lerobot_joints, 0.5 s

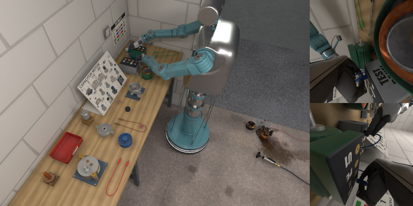R joints 46 18 -32 40 95 -27 -138, 692 -232 135, 84 -15 -52, 18 98 1, 0, tips 12 36 106, 18 55 110, 6 45 63. L joints 51 -6 -82 45 -19 -17 9, 593 -99 106, 85 8 -52, -9 100 -1, 0, tips 14 -36 106, 18 -56 109, 6 -45 63. Torso joints 479. Base. Camera 19 1207 1323, 17 -59 -79, -95 -31 2
{"right_j1.pos": 46.3, "right_j2.pos": 17.8, "right_j3.pos": -32.2, "right_j4.pos": 40.1, "right_j5.pos": 94.9, "right_j6.pos": -27.4, "right_j7.pos": -137.9, "right_grip.pos": 0, "right_thumb_x.pos": 12.4, "right_thumb_y.pos": 35.6, "right_thumb_z.pos": 106.1, "right_index_x.pos": 18.4, "right_index_y.pos": 55.2, "right_index_z.pos": 110.3, "right_middle_x.pos": 6.4, "right_middle_y.pos": 45.5, "right_middle_z.pos": 62.8, "left_j1.pos": 51.3, "left_j2.pos": -5.5, "left_j3.pos": -82.0, "left_j4.pos": 44.6, "left_j5.pos": -19.5, "left_j6.pos": -17.1, "left_j7.pos": 9.3, "left_grip.pos": 0, "left_thumb_x.pos": 14.2, "left_thumb_y.pos": -35.9, "left_thumb_z.pos": 105.7, "left_index_x.pos": 18.3, "left_index_y.pos": -56.1, "left_index_z.pos": 109.2, "left_middle_x.pos": 6.4, "left_middle_y.pos": -45.0, "left_middle_z.pos": 62.7, "t1.pos": 478.8, "forward.pos": 0.0, "left.pos": 0.0, "turn_left.pos": 0.0}

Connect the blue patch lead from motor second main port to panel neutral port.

{"right_j1.pos": 47.1, "right_j2.pos": 16.3, "right_j3.pos": -30.7, "right_j4.pos": 35.7, "right_j5.pos": 96.7, "right_j6.pos": -28.5, "right_j7.pos": -142.4, "right_grip.pos": 0, "right_thumb_x.pos": 21.2, "right_thumb_y.pos": 61.4, "right_thumb_z.pos": 88.2, "right_index_x.pos": 24.4, "right_index_y.pos": 28.8, "right_index_z.pos": 87.0, "right_middle_x.pos": 6.4, "right_middle_y.pos": 45.4, "right_middle_z.pos": 62.9, "left_j1.pos": 50.6, "left_j2.pos": -7.5, "left_j3.pos": -81.6, "left_j4.pos": 39.6, "left_j5.pos": -22.9, "left_j6.pos": -14.5, "left_j7.pos": 12.2, "left_grip.pos": 0, "left_thumb_x.pos": 20.1, "left_thumb_y.pos": -59.0, "left_thumb_z.pos": 88.8, "left_index_x.pos": 24.6, "left_index_y.pos": -31.6, "left_index_z.pos": 89.2, "left_middle_x.pos": 6.4, "left_middle_y.pos": -45.0, "left_middle_z.pos": 62.9, "t1.pos": 477.4, "forward.pos": 0.0, "left.pos": -0.2, "turn_left.pos": 0.0}
